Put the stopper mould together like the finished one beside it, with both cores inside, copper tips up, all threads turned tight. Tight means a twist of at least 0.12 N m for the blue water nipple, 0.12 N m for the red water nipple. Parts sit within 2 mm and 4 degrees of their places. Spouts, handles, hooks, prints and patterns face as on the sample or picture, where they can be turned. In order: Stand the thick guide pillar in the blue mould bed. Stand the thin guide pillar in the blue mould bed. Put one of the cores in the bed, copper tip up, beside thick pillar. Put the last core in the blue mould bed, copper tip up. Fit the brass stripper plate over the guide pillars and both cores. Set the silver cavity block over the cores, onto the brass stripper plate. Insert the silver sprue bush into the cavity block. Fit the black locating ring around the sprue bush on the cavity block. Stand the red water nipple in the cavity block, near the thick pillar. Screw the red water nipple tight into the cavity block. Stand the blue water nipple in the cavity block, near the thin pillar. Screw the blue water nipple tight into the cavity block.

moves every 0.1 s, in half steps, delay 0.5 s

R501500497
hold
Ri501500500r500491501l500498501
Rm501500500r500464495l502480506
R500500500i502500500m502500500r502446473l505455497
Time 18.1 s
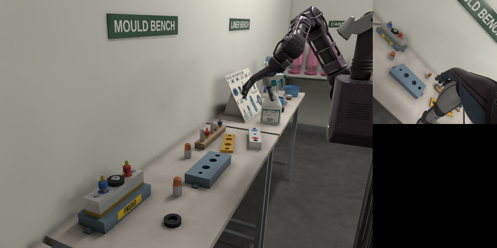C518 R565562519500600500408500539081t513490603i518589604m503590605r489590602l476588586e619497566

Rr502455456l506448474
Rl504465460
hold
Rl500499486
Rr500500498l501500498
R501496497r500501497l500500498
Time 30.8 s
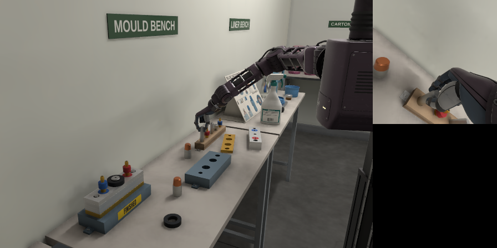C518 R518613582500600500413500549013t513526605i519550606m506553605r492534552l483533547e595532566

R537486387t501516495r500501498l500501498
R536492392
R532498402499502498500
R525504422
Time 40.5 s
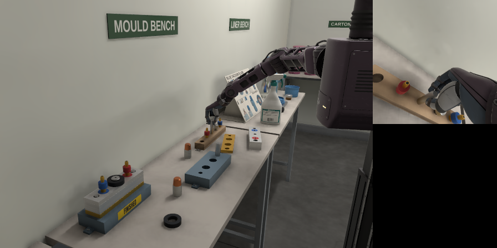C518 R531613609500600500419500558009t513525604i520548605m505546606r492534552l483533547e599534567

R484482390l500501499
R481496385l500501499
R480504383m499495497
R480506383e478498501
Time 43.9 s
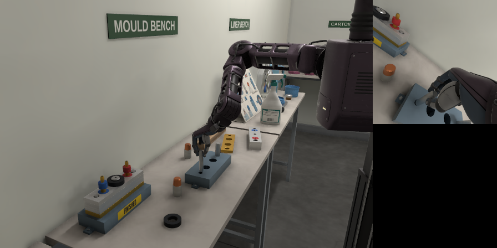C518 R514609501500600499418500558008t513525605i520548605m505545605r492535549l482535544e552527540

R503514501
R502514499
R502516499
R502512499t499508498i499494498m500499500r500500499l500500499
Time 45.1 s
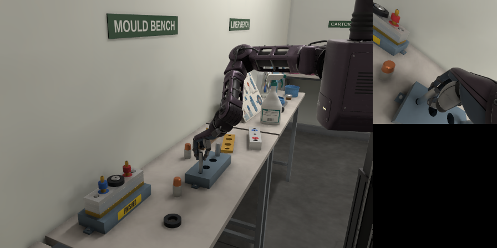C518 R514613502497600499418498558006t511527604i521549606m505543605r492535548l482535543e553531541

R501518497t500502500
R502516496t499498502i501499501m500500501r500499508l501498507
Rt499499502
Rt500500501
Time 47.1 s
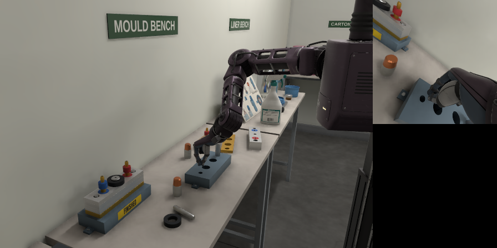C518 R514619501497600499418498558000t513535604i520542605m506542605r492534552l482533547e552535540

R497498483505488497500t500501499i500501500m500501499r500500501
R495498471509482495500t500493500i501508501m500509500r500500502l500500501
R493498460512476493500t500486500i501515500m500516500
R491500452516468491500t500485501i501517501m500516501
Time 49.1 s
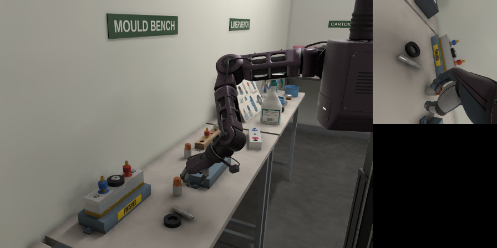C518 R507621469490591540403499477028t513519604i520560606m506560605r492534556l482533550e538537510

R496512452516464512500e510546490
R496514456515466510500e510542490
R496514461512470509500e511538491
R497516470508478507500e510532494
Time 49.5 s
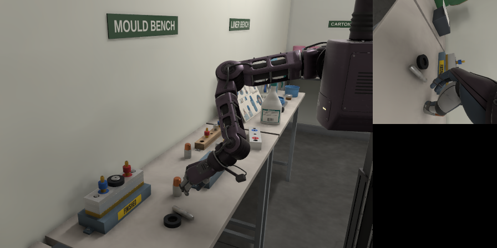C518 R506622459475585546412500453028t513519604i520560606m506560605r492534556l482533550e537541504

R500516479504484507500e509526495
R500510488e505516497
hold
R502500499500500500500
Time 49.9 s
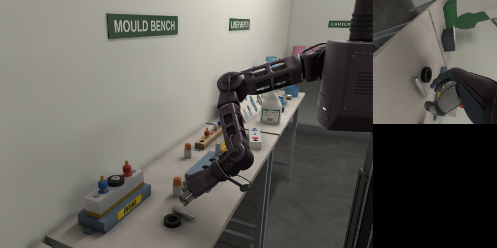C518 R504625450458577547425500433028t513519604i520560606m506560605r492534556l482533550e539550501

hold
hold
hold
R501510497
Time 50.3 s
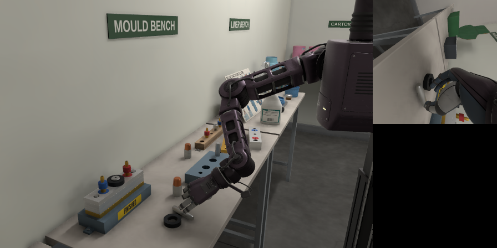C518 R503627446451574545432500427028t513519604i520560606m506560605r492534556l482533550e540555500

R502520499e510522501
R503526498e515532503
R502526499e515532503
R502522499e514528501
R502518499e513524502
R502512499e508516502
hold
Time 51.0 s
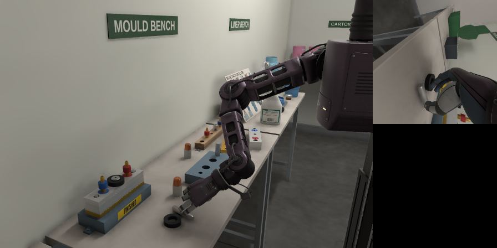C518 R503629446451574545432500427028t513519604i520560606m506560605r492534556l482533550e541557500

hold
hold
Rt500505500i501495500m500495500
hold
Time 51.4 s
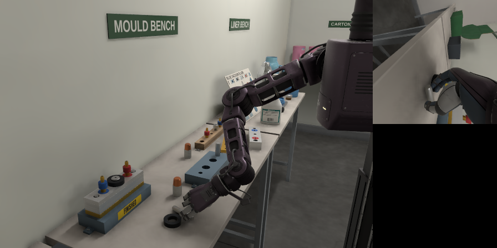C518 R503634446451574545432500427028t513519604i520560605m506560605r492534556l482533550e544564501

hold
Rt500504500i500494499m500495500
Rt500503500i500494499m500495500
Rt500503500i500494500m500495500
Rt500504500m500495500
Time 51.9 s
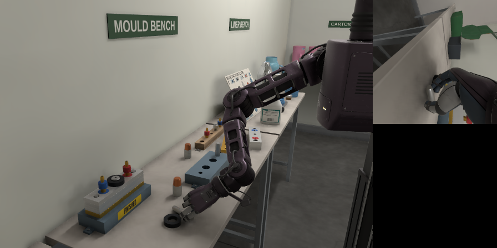C518 R503634446450574545432499427025t513521604i520559606m506558605r492534556l482533550e544564501

Rt500504500i500495500m500495500
Rt500504500i500497500m500495500
Rt500502499i500497499m500499499
Rt501507498i500495498m499497498r500500499l500500499
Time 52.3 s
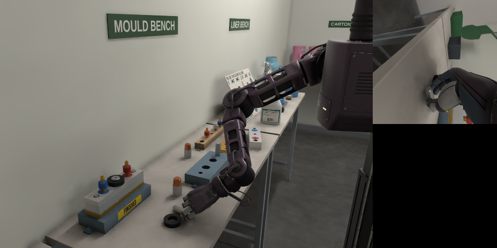C518 R503634446450574545432499427013t513526604i520553605m506551605r492534556l482533550e544564501

Rt501510496i500494498m499496497r500500497l500500498
Rt501510497l501500498
Rt501510497m500495498l501500498
Ri499494498r500500498l501500498
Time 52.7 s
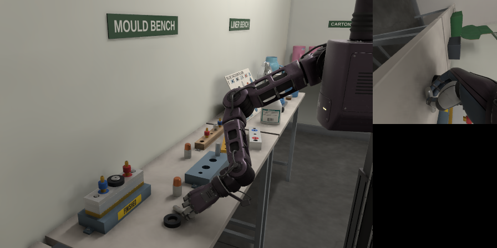C518 R503634446450574545432499427010t513527605i520552606m506548606r492534556l482533550e544564501

Rr499500498
R503498501
R503490501r500500498l500500498e502500508
R501476502e503500514
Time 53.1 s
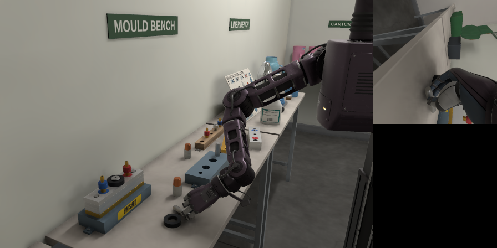C518 R503634446450574545432499427009t512528604i520551606m505548605r492534553l482533548e544564501

R502466499t502504499i499496499m500499499r500500498l500500498e501496518
R501452502499502498500t500499500i500499500r500501498l500501499
R503436505494506494500t500499500m500500501
R505430513490512490500t499498502i501499501m500498502r500500506l500500505
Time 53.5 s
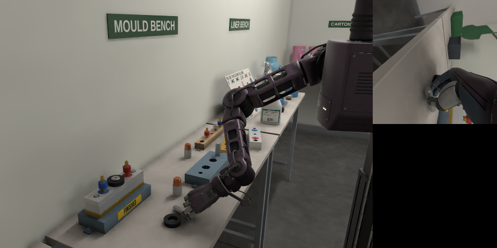C518 R503634446451574545432500427007t512529604i520551605m505548605r491534551l483533547e544564501

R507438521484518484500i501498501e491458537
R510454526480520481500i500497501m500497501e494460538
R510466526478522481500t500503501i500496500m500498500
R510476526476522482500t500504500
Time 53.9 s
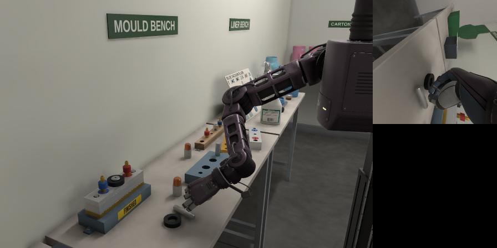C518 R503626447452575545431500427000t513534602i519546604m505545603r492534549l482533545e544562504

R508486518484516488500t500504499m500497499
Rt501509496i499495498m499495497r500500498l500500498
Rt500505498i499497499m500497498
Rr500500497
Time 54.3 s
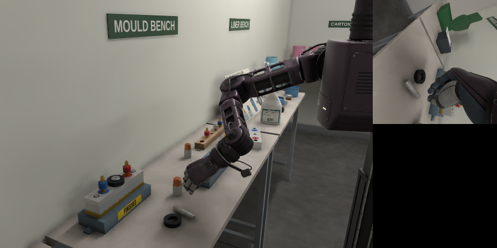C518 R505615451466585541423500436000t513533604i520545606m505543606r492534555l482533550e543555511

R501500497500500500500t500503499m500499499
R499500498496498498500t500497500i500504500m500504500r499500500
R496500500490496494500t500489501i501512501m500513501r500500502l500500501
R491504500483494491500t500485500i501515500m501517500r500499502
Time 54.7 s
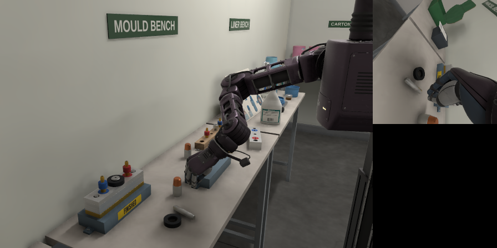C518 R507613454475590535418500443000t513536604i520542605m505541605r492534554l482533548e544553517

R488510500480492489500t500487500i500514500m500514500r500500502
R488516500477490483500t500492500r500500502l500500501
R486518499473488481500
R484520500472486479500
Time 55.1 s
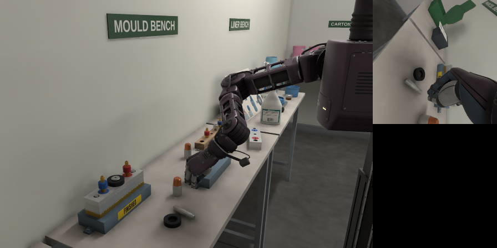C518 R507613454476591534418500442000t513534604i520543605m505543605r492534553l482533548e544553517

R484520500471486477500l501500501
R484522500471486477500
R484522500472488479500
R484524500474488478500
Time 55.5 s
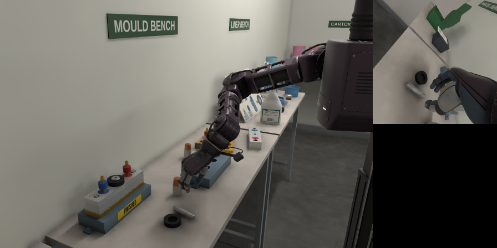C518 R504616454483597519422499438026t513520604i520559605m506559605r492534555l482533549e546553522

R486522499477488479500
R483522498478490482500e491502480
R483524498480492486500e508540486
R492526498486494487500e514554488
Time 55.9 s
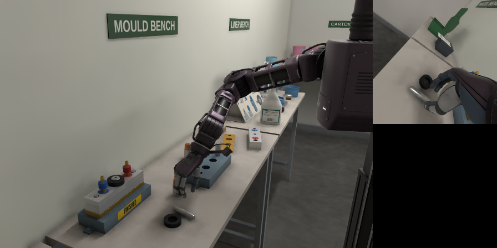C518 R502620454498600499428498431028t513519605i520559605m505559605r492534556l482533550e547552526

R499522498491494492500e515546489
R501514497495496496500e510526494
R502506496
hold
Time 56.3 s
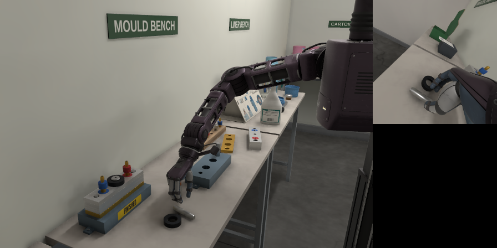C518 R498625453513598482433495426028t513519605i520559605m505559605r492534556l482533550e546551522

hold
hold
R501508497500502500500
R501518497
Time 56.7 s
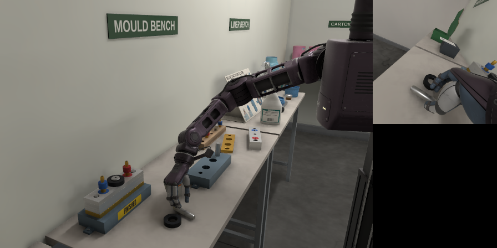C518 R497629453518596478435495424028t513519605i520559605m505559605r492534556l482533550e547557521

R501524497
R501522497
R503520498
R503516498
R502510499
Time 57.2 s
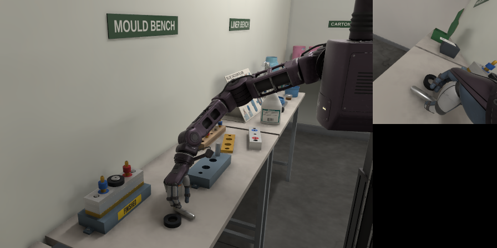C518 R497629453517596478435495425028t513519605i520559605m505559605r492534556l482533550e548558520

hold
R501504497
hold
hold
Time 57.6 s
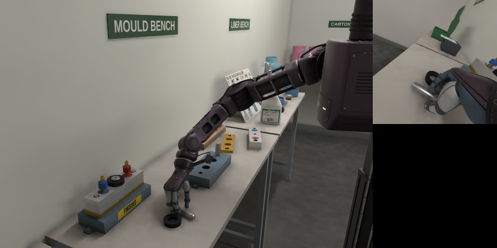C518 R498634453518596478434495425028t513519605i520559605m505559605r492534556l482533550e549562519

Rt499506500i500495500m500495500
R501502497
R502500496i500495500
R501498497t499506499i500495500m500495500
R501496497t499506499i500495500m500495500
Rt500505500i500495500
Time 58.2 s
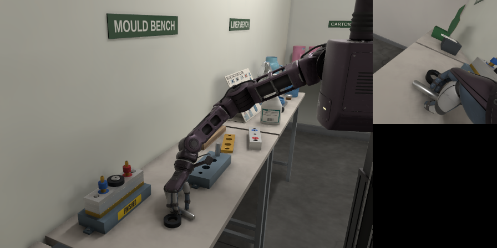C518 R497635453518596478434495425028t513519605i520559605m505559605r492534556l482533550e549563518

R503494498t500502500i500494500m500495500
R502492499t501503499i499498499m500498499
R502486499t501511496i499495498m499495498r500500498l500500499
R501480497t502519493i498493497m499493496l500500498
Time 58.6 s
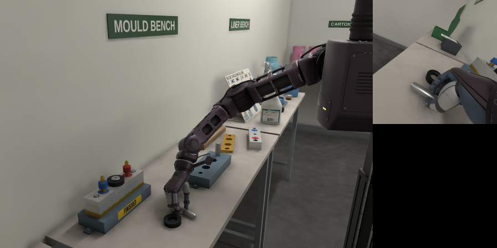C518 R497634453518596478434495425016t513525605i520553605m506553605r492534556l482533550e549562518

R502472496502500503500i499493497m499493496r500500497
R501464497507498508500t501508497i499496498m500496498l501500498
R502450496511496512500t501504499i499496499m500497500r500500498l501500498e475430512
R502438496516494516500t499494504i501500502m501501503r500500502l500500502
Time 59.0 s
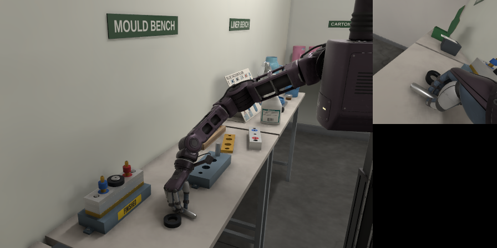C518 R498634453517596478434495425012t512525605i520549606m506550606r492534556l482533550e549562519

R508434502519492521500t499495504m501500503
R512440509521492525500t499497503i501497501m500498502
R518452520523490528500t500502501i500496500
R515470519519494521500t501505499i499496499m500497499
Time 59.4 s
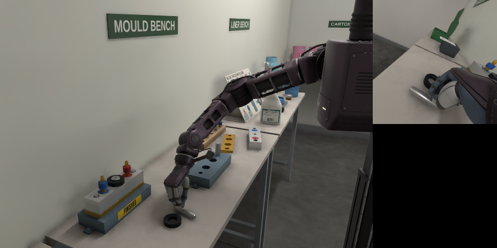C518 R497629453515597480434494425000t513538600i519545604m505544602r492534553l482533548e547557521

Rt502513495i498493497m500494497r500500498l500500498
Rt502519492i497490496m499491495
Rt501512495i498493497m499494497r500500497l501500498
Rt501505499i499496499m500497499
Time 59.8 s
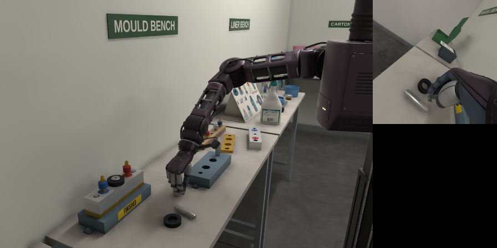C518 R498617454502600492439495421000t512533604i520545606m506544605r492534555l482533550e543539523

R500506496497502495500t501500500i500501500m501502500r500500499
R499516494493504488500t500490501i502510501m500511501r500500502l500500501
R498524488488506484500t500484500i502515501m500517500r500500502
R495526487487506482500t500484500i501513500m500515500e489508476
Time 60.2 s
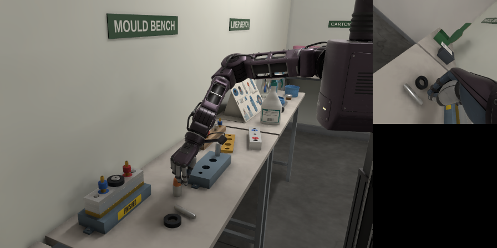C518 R500613457493600500442496419000t513537604i520542605m505542605r492534554l482533549e544537527

R496526489487508482500i499510499r500500502l500500502e496524484
R496524489488508484500i499507498e501536490
R497526490488508484500
R497528490488506484500
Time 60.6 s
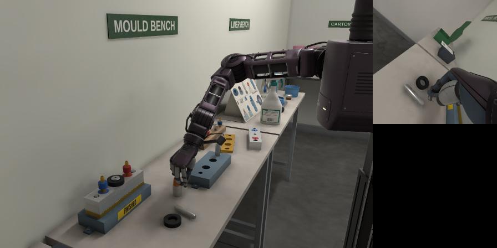C518 R499615457497600498440497420000t512535604i520543606m505544605r492534553l483533548e543537526

R497530490489506485500
R500532491490504490500
R501534493494502494500
R501532497498502497500
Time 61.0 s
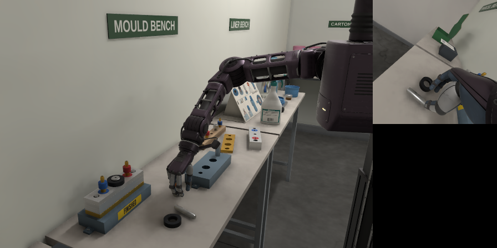C518 R499621454510599489436498423026t512519604i520558605m505559605r492534556l482533550e543543522

R501530497
R502528499
R502524499
R502520499
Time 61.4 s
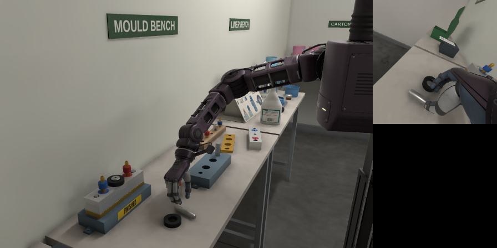C518 R498626453518597482433498426028t513519604i520559605m505559605r492534556l482533550e545551521

R501512497
hold
hold
R503502498m500501501
